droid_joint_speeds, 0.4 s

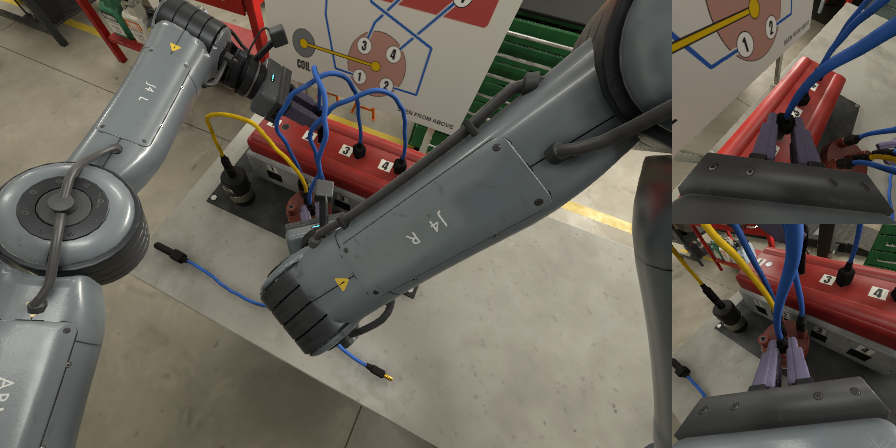R joints 126 -3 -123 125 -70 -32 34, 479 -13 160, 79 5 -62, 6 -100 0, 14. L joints 96 -3 -114 23 -48 72 -134, 668 -50 203, -16 -77 -62, -98 20 0, 22. Torso joints 404. Base. Head -10 64. Camera 221 -11 636, 43 -8 -90, -17 -98 0

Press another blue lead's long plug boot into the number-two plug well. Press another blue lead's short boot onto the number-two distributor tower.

[-0.02, -0.01, -0.02, -0.01, 0.00, -0.02, 0.01, 1.00, -0.01, -0.01, 0.00, -0.02, 0.00, 0.00, -0.01, 1.00, -0.003, 0.000, 0.000, 0.000, 0.00, 0.00]
